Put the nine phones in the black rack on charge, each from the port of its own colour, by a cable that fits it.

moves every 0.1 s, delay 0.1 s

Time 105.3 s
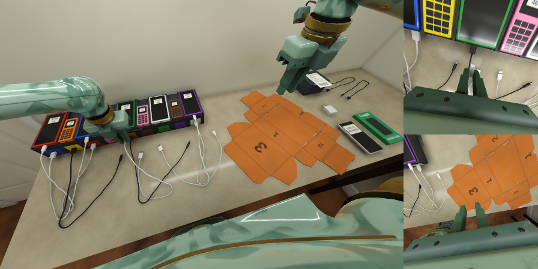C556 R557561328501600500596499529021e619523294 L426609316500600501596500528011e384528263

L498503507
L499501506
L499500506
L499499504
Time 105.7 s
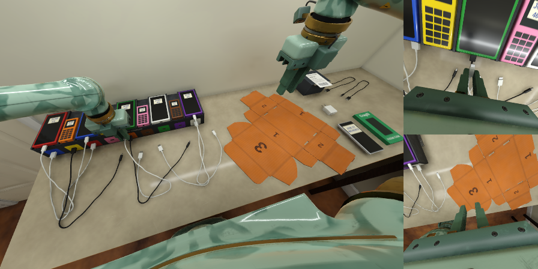C556 R557561328501600500596499529021e619523294 L425611319500600502596500527011e384530265

L500499502
L500499502
hold
hold
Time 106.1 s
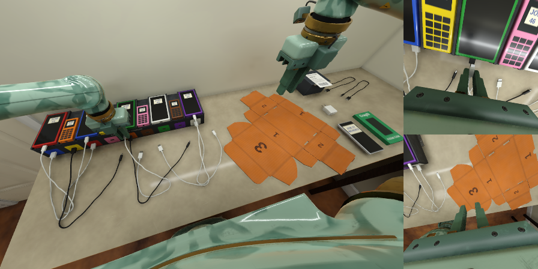C556 R557561328501600500596499529021e619523294 L424611321500600502596500527011e385530265

hold
L499499500
L499499501
L499499503
L500499504
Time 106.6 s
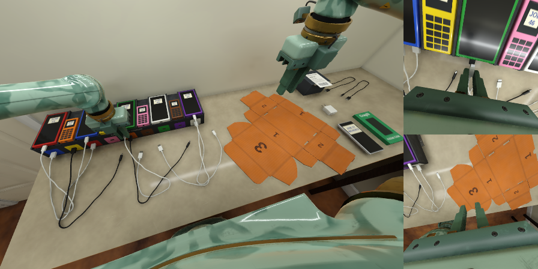C556 R557561328501600500596499529021e619523294 L424610321500600502596500527011e385530265

L499499505
L498499506
L498499506
L498499506
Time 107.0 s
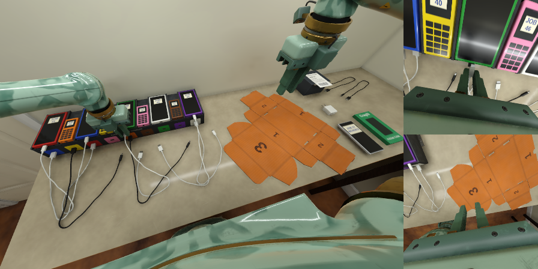C556 R557561328501600500596499529021e619523294 L424610323500600502596500527011e386531266

L498499506
L498499506
hold
hold
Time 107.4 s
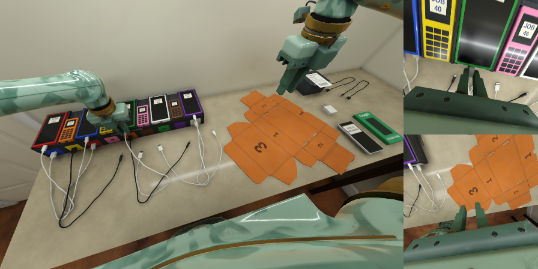C556 R557561328501600500596499529021e619523295 L423610325500600501596500527011e387531268

hold
L499499503
L499499504
L498499505
L498499506502500501500
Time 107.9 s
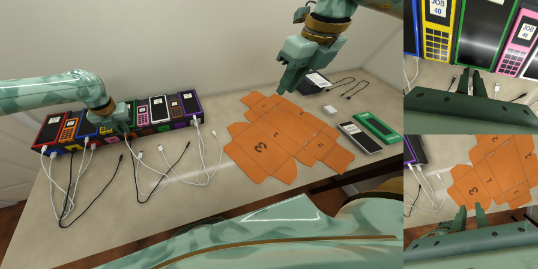C556 R557561328501600500596499529021e619523295 L423610326500600501596500527011e387531268

hold
hold
hold
L499499504
L499499502
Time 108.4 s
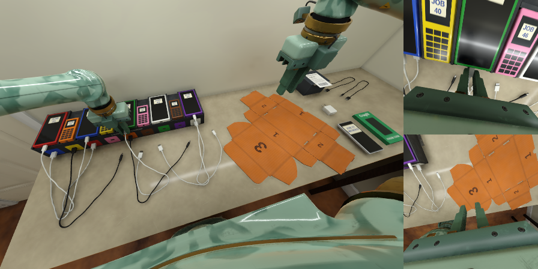C556 R557561328501600500596499529021e619523295 L423610326500600500596500527011e388531268

L500499500
L500499498
hold
hold
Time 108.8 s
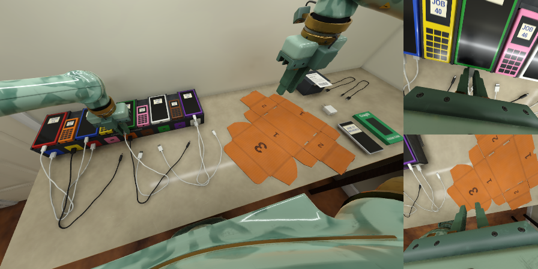C556 R557561328501600500596499529021e619523294 L423610325499600502596500527011e387531267

hold
hold
L501499499500500500510
hold
hold
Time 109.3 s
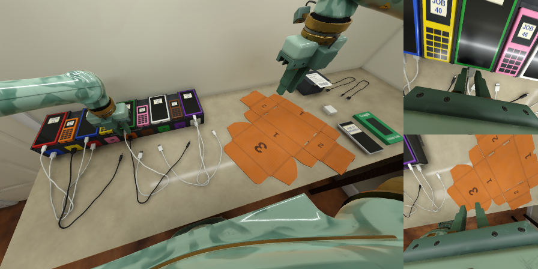C556 R557561328501600500596499529021e619523294 L423610325499600502596500527021e387531267

hold
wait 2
L500495499500500500496
L500489498
L502480495
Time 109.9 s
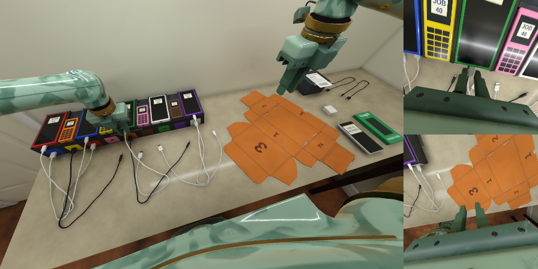C556 R557561328501600500596499529021e619523294 L423609325499600502596500527017e387530267

L505474492499500500500
L515473489498503500500e503480499
L528478489498506499500e509481505
L544488493499510500500e519489516
